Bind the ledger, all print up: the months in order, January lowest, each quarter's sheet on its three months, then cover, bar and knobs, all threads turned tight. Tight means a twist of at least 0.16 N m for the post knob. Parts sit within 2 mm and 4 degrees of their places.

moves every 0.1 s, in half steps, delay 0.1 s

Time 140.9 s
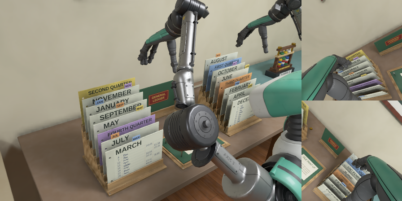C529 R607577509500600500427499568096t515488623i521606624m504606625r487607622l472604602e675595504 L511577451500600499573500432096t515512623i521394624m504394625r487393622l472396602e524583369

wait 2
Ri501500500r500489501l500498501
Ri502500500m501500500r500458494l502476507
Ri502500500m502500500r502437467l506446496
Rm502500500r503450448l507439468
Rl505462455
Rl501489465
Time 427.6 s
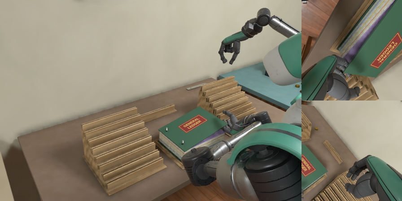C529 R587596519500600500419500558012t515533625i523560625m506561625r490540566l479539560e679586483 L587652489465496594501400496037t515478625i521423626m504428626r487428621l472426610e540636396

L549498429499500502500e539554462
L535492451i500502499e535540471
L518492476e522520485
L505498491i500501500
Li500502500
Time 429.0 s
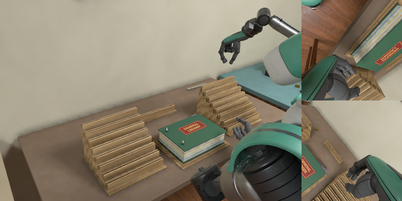C529 R588595519500600500419500558012t515533625i523560625m506561625r490540566l479539560e679586483 L595651477464497593499400496034t515478625i521429625m504428626r487428621l472426610e547647388

L399466537515488465500e400450503
L387460533519488467500e396450492
L387460526519488470500e419474468
L387458517521488475500
L387458510523488479500
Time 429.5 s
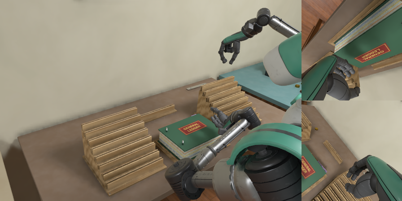C529 R587596519500600500419500558012t515533625i523560625m506561625r490540566l479539560e679586483 L569643485455497589471406482034t515478625i521429625m504428626r487428621l472426610e527639385

L387458501523486483500
L386456495524486486500e462508444
L387454489525486489500e469510441
L391454482524488490500e469504441
L394452477525488493500
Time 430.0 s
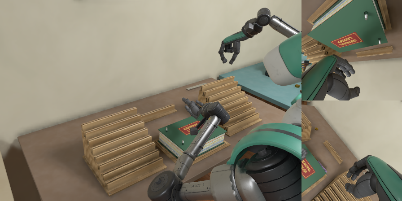C529 R587596519500600500419500558012t515533625i523560625m506561625r490540566l479539560e679586483 L542633486444489582460417462034t515478625i521429625m504428626r487428621l472426610e515640371

L395450471524486495500
L396448465523486499500
L401446460525486500500
L405444456524488502500
L408442451523488504500
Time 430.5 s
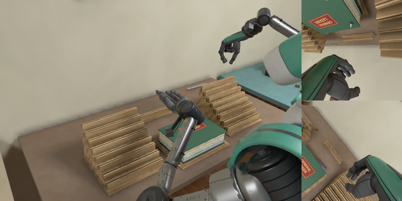C529 R587596519500600500419500558012t515533625i523560625m506561625r490540566l479539560e679586483 L512618478434474570462430439034t515478625i521429625m504428626r487428621l472426610e507638356

L411440446524488507500
L416438441524488507500
L422434438523488508500
L428432437524488511500
L432428432523488513500
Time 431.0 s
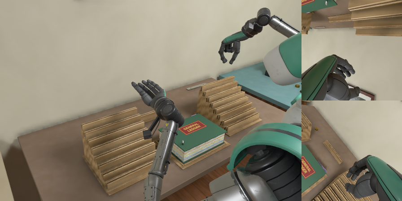C529 R587596519500600500419500558012t515533625i523560625m506561625r490540566l479539560e679586483 L489602463429458556472443423034t515478625i521429625m504428626r487428621l472426610e503634340

L439428429523488513500
L446426424523490515500
L452424422522490517500
L459424422520490518500
L469426425520490518500e511496456
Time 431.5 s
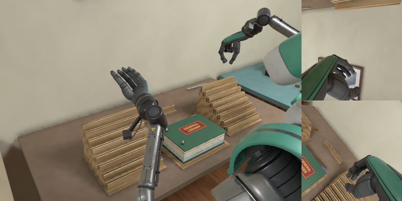C529 R587596519500600500419500558012t515533625i523560625m506561625r490540566l479539560e679586483 L473582444430440539486458410034t515478625i521429625m504428626r487428621l472426610e502630325

L478438437516492516500e511502467
L487452454511494513500
L493474475507498508500
L498490492
hold
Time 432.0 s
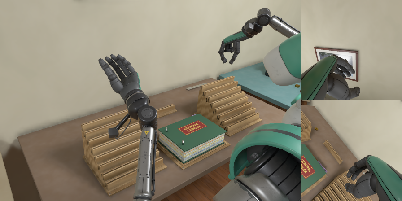C529 R587595519500600500419500558012t515533625i523560625m506561625r490540566l479539560e679586483 L468568429437428528495468405034t515478625i521429625m504428626r487428621l472426610e504628317

hold
hold
Rt500495501i501507502m500497498
Rt500482502i499522503m499486486
Rt500466501i496535501m499481466
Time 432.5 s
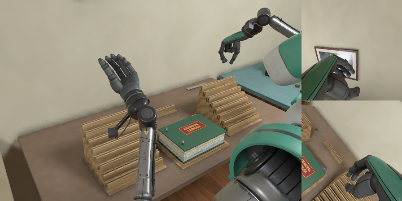C529 R587595519500600500419500558016t515531625i524564626m506558623r490540566l479539560e679586483 L468568429437428528495468405034t515478625i521429625m504428626r487428621l472426610e504629317

Rt500464498i495535497m500487457
Rt500472496i493524496m501498466
hold
hold
hold
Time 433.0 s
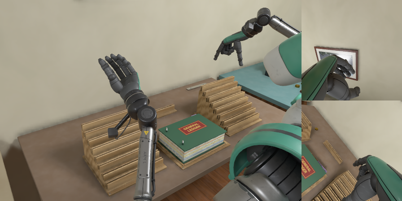C529 R587595519500600500419500558071t515489623i516605624m506544575r490540566l479539560e679586483 L468568429437428528495468405034t515478625i521429625m504428626r487428621l472426610e504629317

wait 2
B499497505
B498491513
B496483523
B494476532
B492469542
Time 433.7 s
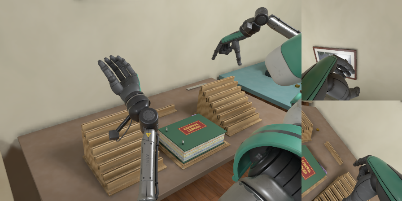C529 R585595519500600500417500555072t515488623i515605624m506544574r490540566l479539560e678586487 L468568426436428525498468405034t515478625i521429625m504428626r487428621l472426610e509629315

B491463550
B490458556
B490453561
B489450566
B489448570
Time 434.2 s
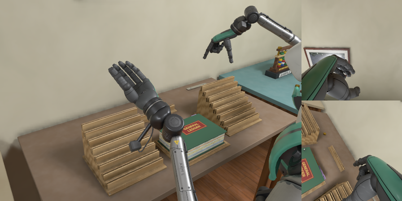C529 R576595524500600500408500540072t515488623i515605624m506544574r490540566l479539560e673586510 L478568411432428513515468406034t515478625i521429625m504428626r487428621l472426610e538629310

B489447571
B489447571
B489448569
B489450566
B489453562
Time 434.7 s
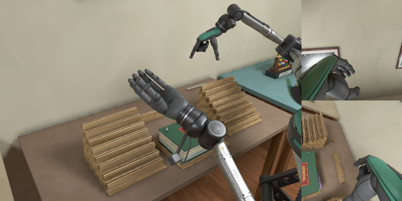C529 R561595529500600500401500516072t515488623i515605624m506544574r490540566l479539560e659586538 L495568395431428496538468413034t515478625i521429625m504428626r487428621l472426610e577628311

B490458556
B492463549
B493469541
B494476533
B495483523
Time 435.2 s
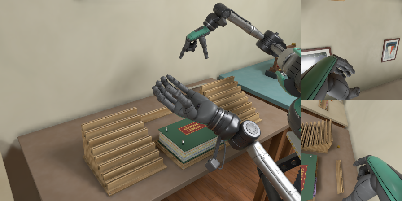C529 R550596530500600500400500496072t515488623i515605624m506544574r490540566l479539560e644586558 L510568386433427483554468422034t515478625i521429625m504428626r487428621l472426610e607628319

B497490513
hold
hold
hold
hold
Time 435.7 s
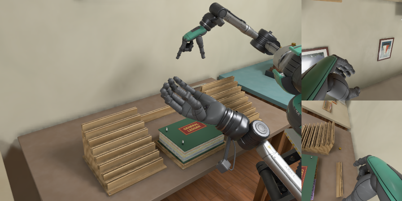C529 R547595530500600500400500492072t515488623i515605624m506544574r490540566l479539560e640586562 L514568384434428480558468425034t515478625i521429625m504428626r487428621l472426610e614629322

hold
hold
R509518524500508500500t500502501i499492502
R517536551500514500500t500507502i499487502
R524554576500520500500t500511501i500484497
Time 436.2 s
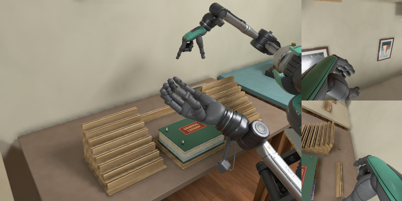C529 R548597531500600500400500494071t515488623i515604624m506544574r490540566l479539560e641587562 L514568384434428480558468425034t515478625i521429625m504428626r487428621l472426610e614629322

R528560588500524500500t500513501i500488494
R530564591500526500500i500490487
R529564589500526500500i501489486
R529564589500526500500t500502497i501490489
R529564589500526500500t500505492i501492495
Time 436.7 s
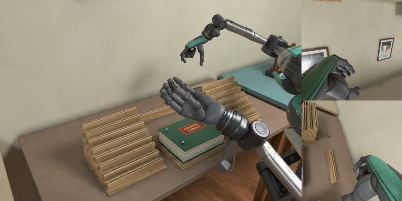C529 R554612553500600500401500514043t515503625i515580613m506544574r490540566l479539560e657593562 L514568384434428480557468425034t515478625i521429625m504428626r487428621l472426610e614629322

R530564591500526500500t501510485i501498499e543516495
R530562591502526499500t501511484i500497500e536516493
R530562591502526499500t501510489e530512495
R529562589502526499500t499502500i500498499e526508495
R529562589501526502500t500505500i501493498m500500498r500500498l500500498
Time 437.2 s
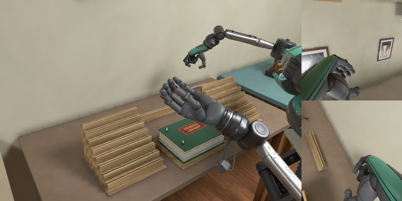C529 R562629576500600500407501537026t516517608i517572608m506544574r490540566l479539560e667596560 L514568384434428480557468425034t515478625i521429625m504428626r487428621l472426610e614629322

R530562591500526500500t501504498i500501500m500500501r499500500l500499500
R530562591502524499500t501500497i500502501m500500501l500500501
R529562589502524499500t500500498m500500501r500500501l500500501
R529562589503526501500t500501499i500498499
R529562589501526502500t500508498i501492497m500500497r500501498l500500498e489502504
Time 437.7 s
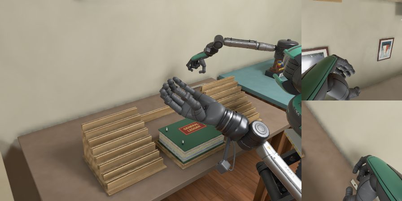C529 R569643597501600499416501555022t517520607i517571608m506544575r490540566l479539560e670596560 L514568384434428480557468425034t515478625i521429625m504428626r487428621l472426610e614629322

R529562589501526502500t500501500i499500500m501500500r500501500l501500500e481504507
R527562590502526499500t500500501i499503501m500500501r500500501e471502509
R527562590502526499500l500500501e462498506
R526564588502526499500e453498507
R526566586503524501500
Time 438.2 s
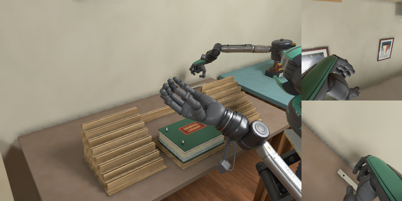C529 R576660620501600499431501572019t516523606i517570607m506544574r490540566l479539560e664597561 L514568384434428480557468425034t515478625i521429625m504428626r487428621l472426610e614629322

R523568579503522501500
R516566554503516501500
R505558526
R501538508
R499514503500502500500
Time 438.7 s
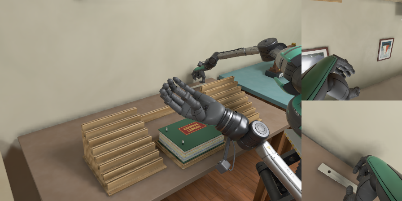C529 R582678639500600500445500584020t516523607i517571607m506544575r490540566l478539560e649597562 L514568384434428480557468425034t515478625i521429625m504428626r487428621l472426610e614629322

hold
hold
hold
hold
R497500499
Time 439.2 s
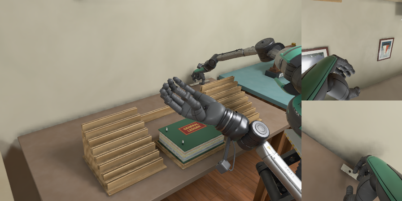C529 R582680639500600500446500584020t516523607i517571607m506544575r490540566l478539560e647597562 L514568384434428480557468425034t515478625i521429625m504428626r487428621l472426610e614629322

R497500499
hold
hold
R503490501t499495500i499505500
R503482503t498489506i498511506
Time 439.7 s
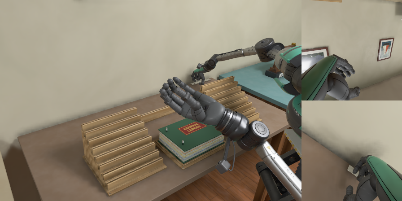C529 R582680639500600500446500584020t516523607i517571607m506544575r490540566l478539560e647597562 L514568384434428480557468425034t515478625i521429625m504428626r487428621l472426610e614629322

R507478506500504500500t498486512i498515514
R509480507500508500500t499485515i499516516
R512486508502512499500t501482511i500516510
R512494508502516499500t503483506i501511504
R512498508500518500500t502487501i501511499
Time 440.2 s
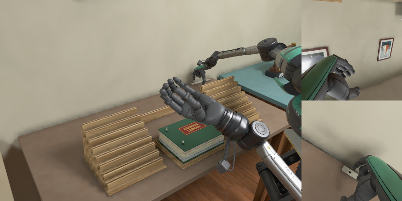C529 R584676641500600500451500587057t515499624i514597625m506544575r490540566l478539560e650597562 L514568384434428480558468425034t515478625i521429625m504428626r487428621l472426610e614629322

R512500510500520500500t500493499
R512500510500520500500t498496499
R512500508500518500500
R512498508500518500500i500501500
R512498510500518500500
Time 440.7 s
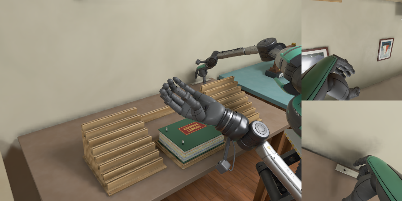C529 R587676643500600500467500594072t515488623i515605624m506544575r490540566l478539560e649597562 L514568384434428480557468425034t515478625i521429625m504428626r487428621l472426610e614629322

R512500510500518500500
R514500510502520499500
R514500508502520499500
R512500508500518500500
R512500508500518500500
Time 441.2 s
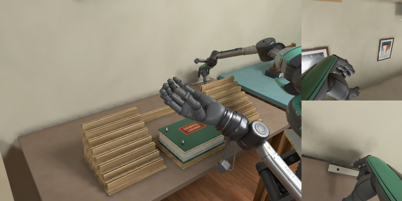C529 R590676646500600500483500599072t515488623i515606624m506544575r490540566l478539560e648597562 L514568384434428480557468425034t515478625i521429625m504428626r487428621l472426610e614629322

R512500508500516500500
R506500504500510500500
hold
hold
R501498502
hold
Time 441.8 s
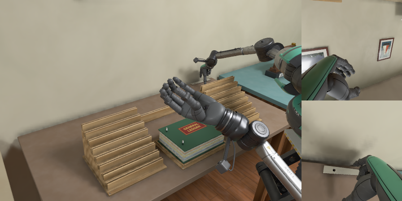C529 R592676647500600500492500600072t515488623i515606624m506544575r490540566l478539560e646597562 L514568384434428480557468425034t515478625i521429625m504428626r487428621l472426610e614629322

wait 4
R502500499
hold
hold
hold
R489512500
R478524499
R480530499
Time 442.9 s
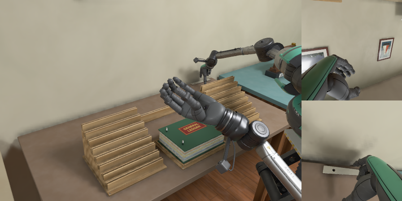C529 R592677647500600500493500600072t515488623i515606624m506544575r490540566l478539560e645597562 L514568384434428480557468425034t515478625i521429625m504428626r487428621l472426610e614629322

R491526499
R500520500
R502514499
hold
R500502500
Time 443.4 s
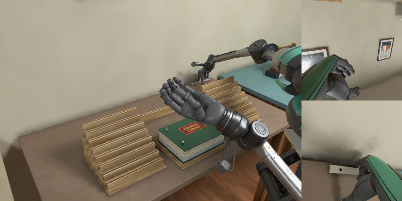C529 R589683647500600500492500600072t515488623i515606624m506544575r490540566l478539560e639599562 L514568384434428480557468425034t515478625i521429625m504428626r487428621l472426610e614629322

hold
hold
R500502500
R500506500
hold
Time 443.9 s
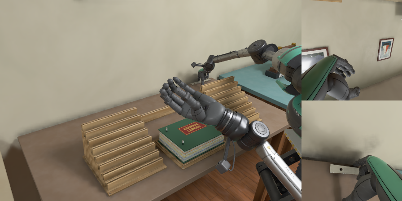C529 R589684647500600500492500600072t515488623i515606624m506544575r490540566l478539560e639600561 L514568384434428480557468425034t515478625i521429625m504428626r487428621l472426610e614629322

hold
hold
R500506500i500499500
R500508500
Rt501501500
hold
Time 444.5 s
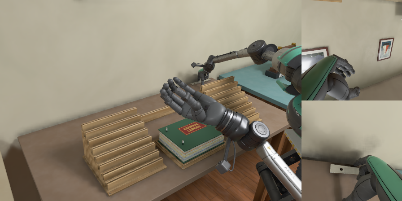C529 R589684647500600500493500600073t515487623i515606623m506544575r490540566l478539560e638600561 L514568384434428480558468425034t515478625i521429625m504428626r487428621l472426610e614629322

Ri500498501
R500508500
Rt501502501
hold
R500504500i501497501
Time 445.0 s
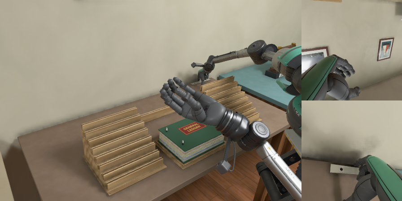C529 R589684647500600500492500600073t515487623i515606623m506544575r490540566l478539560e638600561 L514568383434428480558468425034t515478625i521429625m504428626r487428621l472426610e614629322

R503502497t502502501
R508502488
R514502480t501502500
R517502472
R520502469
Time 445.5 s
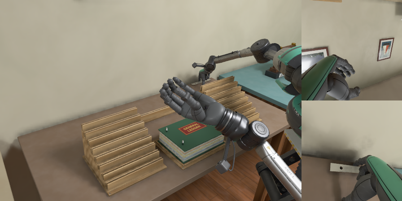C529 R591683645500600500492500600069t517490624i516605624m506544575r490540566l478539560e642599562 L514568384434428480558468425034t515478625i521429625m504428626r487428621l472426610e614629322

R520502469t499498499i499498500
R521502471t499498499i499497500
R519502471i499497501
R516500475t499500499i500496501
R510494486t500501500i500494502
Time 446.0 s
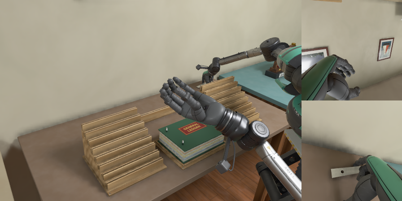C529 R595684637500600500492500600070t516489622i515604624m506544575r490540566l478539560e654597562 L514568384434428480558468425034t515478625i521429625m504428626r487428621l472426610e614629322

R501488497t500502501i500494502
R497478503t500500501i500495501
R497474503t499499501i500504499
R501480502i500507498
Rt500499500i500507498
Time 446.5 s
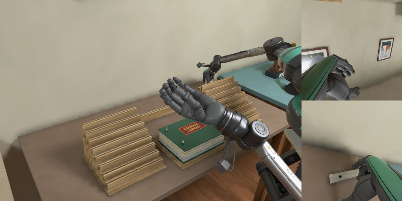C529 R596679637500600500492500600069t515488623i515600625m506544575r490540566l478539560e657596562 L514568384434428480557468425034t515478625i521429625m504428626r487428621l472426610e614629322

hold
Ri500502500
hold
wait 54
R500490500500498500500t500502501i500493502
R498482501500496500500t500507502i500487502
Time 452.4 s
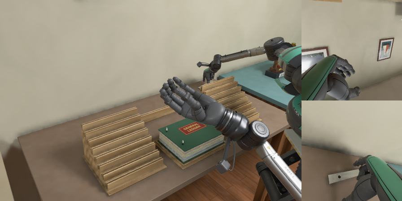C529 R596679637500600500492500600072t515488623i515606624m506544575r490540566l478539560e658596562 L514568384434428480557468425034t515478625i521429625m504428626r487428621l472426610e614629322

R496482500500490500500t500511501i500484498
R494490500500482500500t500513501i500488495
R492494501500478500500t500510500i500490487
R493498503500478500500i501489485
R490498502500478500500t500501497i501490488
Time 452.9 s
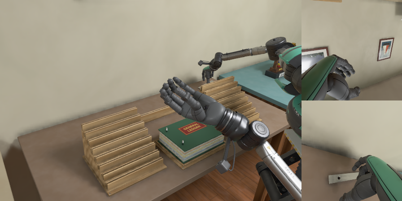C529 R595676637500600500481500598046t515503626i515585619m506544575r490540566l478539560e660595562 L514568384434428480557468425034t515478625i521429625m504428626r487428621l472426610e614629322

R492500501500478500500t500505493i501491495
R492498501500478500500t501511485i500497499
R493498503500478500500t500511484i500497500
R492498501500478500500t500509488
R492500501500478500500t500503499
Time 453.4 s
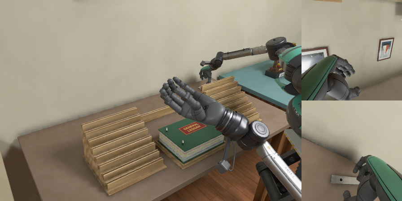C529 R592675637500600500462500593029t516515611i516573608m506544575r490540566l478539560e660595562 L514568384434428480557468425034t515478625i521429625m504428626r487428621l472426610e614629322

R492500501498478501500t500503500i501494498m500500498r500500498l500500499
R490498502498478501500t501501499i500499500m500500499r500500499
R490498502501478502500i500501500m500500501
R490498502501478502500t501503499m500500501r500500501l501500500
R492498501500478500500t500504499i501497499m500500499r500501500
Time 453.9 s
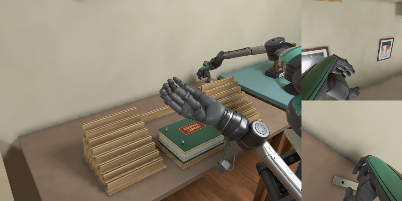C529 R590675638500600500445500583023t517519607i517570607m506544574r490540565l478539559e659596562 L514568384434428480557468425034t515478625i521429625m504428626r487428621l472426610e614629322

R492498501500478500500t500509498i501491497m500500497r500500497l501501498
R493498503500478500500t500501500i500501501m500500501r500500501l500500501
R494498502500480500500m500500502r500500501l500500501
R494498500500488500500i499506502m500500502
hold
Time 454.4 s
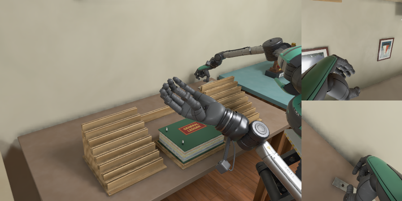C529 R588675638500600500430500571018t517524606i517569608m506543574r490540566l479539559e656596562 L514568384434428480557468425034t515478625i521429625m504428626r487428621l472426610e614629322

hold
hold
B497498500
B490492501
B481485501
B476480500
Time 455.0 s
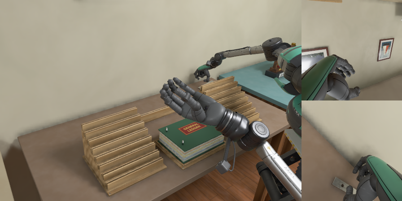C529 R588675638500600500429500570020t517523607i517572608m506544575r490540566l479539560e657596563 L514568384434428480557468425034t515478625i521429625m504428626r487428621l472426610e615629323

B475480500
B480484500
R497498497500498500500 B490492500
hold
hold
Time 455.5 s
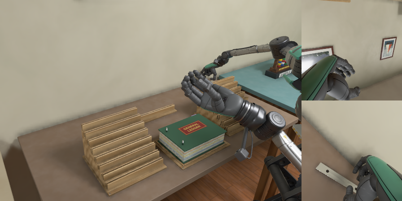C529 R601676648499600500428500570020t517523607i517572608m506544575r490540566l479539560e668596571 L528567394434427480558468425034t515478625i521429625m504428626r487428621l472426610e626629330

hold
hold
hold
hold
hold
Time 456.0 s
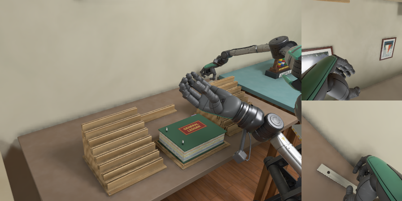C529 R600675647500600500428500569020t517523607i517572608m506544575r490540566l479539560e668596571 L527568393434427480558468425034t515478625i521429625m504428626r487428621l472426610e626629330

hold
hold
hold
R501514502
R501526502
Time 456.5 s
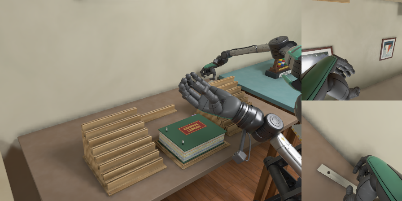C529 R600675647500600500428500569020t517523607i517572608m506544575r490540566l479539560e668596571 L526568392434428480558468425034t515478625i521429625m504428626r487428621l472426610e626629330

R499534503
R499530503
R498520501
hold
hold
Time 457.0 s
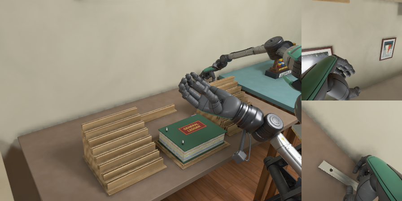C529 R599682647500600500428500569020t517523607i517572608m506544575r490540566l479539560e663597571 L526568392434428480558468425034t515478625i521429625m504428626r487428621l472426610e626629330

hold
hold
hold
R500512500
R500522500500502500500
R498526501
